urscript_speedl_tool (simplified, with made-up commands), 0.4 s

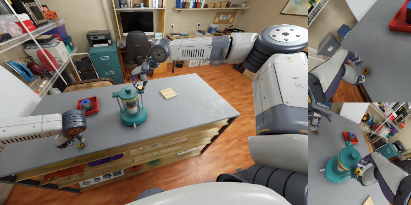R -74 334 450, 0 100 0, -91 0 42, 16, tips 15 30 124, 24 62 125, 6 62 125, -10 43 56, -22 42 51. L -393 511 227, 0 100 -1, 100 0 0, 37, tips 15 -21 125, 23 -73 125, 6 -73 125, -10 -40 66, -21 -39 60. Base. Camera 567, 0 71 70, 100 0 0

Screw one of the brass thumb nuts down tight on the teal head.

right: speedl(in_tool([0.000, 0.000, 0.000, 0.01, 0.01, 0.88]), a=5)
right: rq_move(252)
right: set_thumb([0.000, 0.000, 0.000])
right: set_index([0.000, 0.000, 0.000])
right: set_middle([0.000, 0.000, 0.000])
right: set_ring([0.000, 0.000, 0.000])
right: set_little([0.000, 0.000, 0.000])
left: speedl(in_tool([0.000, 0.000, 0.000, 0.00, 0.00, 0.00]), a=5)
left: rq_move(157)
left: set_thumb([0.000, 0.000, 0.000])
left: set_index([0.000, 0.000, 0.000])
left: set_middle([0.000, 0.000, 0.000])
left: set_ring([0.000, 0.000, 0.000])
left: set_little([0.000, 0.000, 0.000])
set_base([0.000, 0.000, 0.000])
